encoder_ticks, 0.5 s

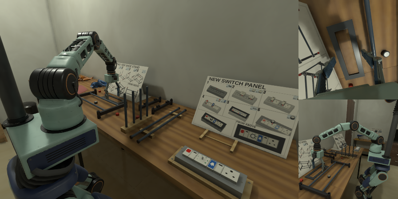R joints -41 62 -4 56 5 62 128, 537 418 34, -1 0 -100, -100 1 1, 98. Torso joints 339. Base. Camera -124 -544 445, 71 61 -36, 65 -76 1
1579,2758,2000,2688,2102,2751,3502,98,339,0,0,2048

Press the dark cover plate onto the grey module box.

1579,2775,2000,2689,2104,2732,3501,98,339,0,0,2048
